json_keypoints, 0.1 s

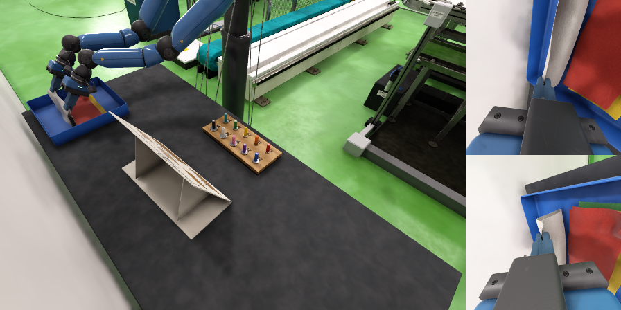R 784 -189 113, 67 7 -74, -73 -7 -68, 2. L 768 -18 113, 68 6 -73, -73 -7 -68, 2. Base. Camera 754 1064 786, -43 -51 -75, -79 61 3
{"right": {"points": [703.6, -197.6, 201.2, 792.6, -188.6, 120.5, 776.3, -190.2, 105.3]}, "left": {"points": [687.1, -25.7, 201.5, 760.0, -19.1, 105.7, 776.3, -17.4, 120.9]}, "base": [0.0, 0.0, 0.000]}

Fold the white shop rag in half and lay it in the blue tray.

{"right": {"points": [689.7, -198.4, 189.5, 776.2, -189.7, 106.2, 761.3, -191.3, 93.0]}, "left": {"points": [671.8, -26.6, 189.3, 744.1, -19.8, 93.3, 758.9, -18.3, 106.6]}, "base": [0.0, 0.2, 0.000]}
